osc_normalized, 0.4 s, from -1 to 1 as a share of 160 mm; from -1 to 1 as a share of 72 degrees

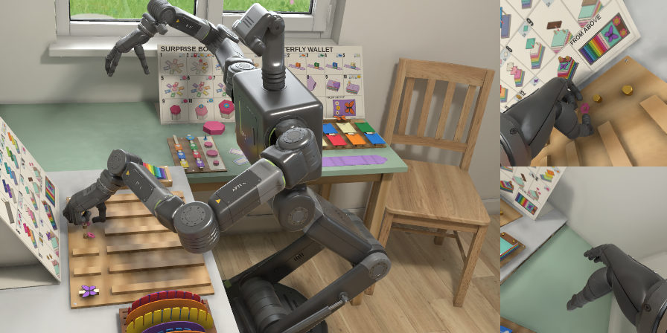R 368 -430 255, 0 0 -100, 100 0 0, 96, tips 15 -12 123, 21 106 124, 4 106 125, -13 107 122, -28 104 102. L 563 22 0, 0 0 -100, -99 11 0, 19, tips 17 -23 107, 17 -70 108, 6 -43 75, -10 -40 66, -21 -39 60. Base. Camera 711 1493 1060, -33 -80 -50, -94 33 10

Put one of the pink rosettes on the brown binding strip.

[0.000, 0.000, 0.000, 0.000, 0.000, 0.000, -1.00, 0.000, 0.000, 0.000, 0.000, 0.000, 0.000, 0.000, 0.000, 0.000, 0.000, 0.000, 0.000, 0.000, 0.000, 0.000, -0.001, -0.001, -0.027, 0.000, 0.000, 0.000, 0.61, 0.000, 0.000, 0.000, 0.000, 0.000, 0.000, 0.000, 0.000, 0.000, 0.000, 0.000, 0.000, 0.000, 0.000, 0.000, 0.000, 0.000, 0.000]
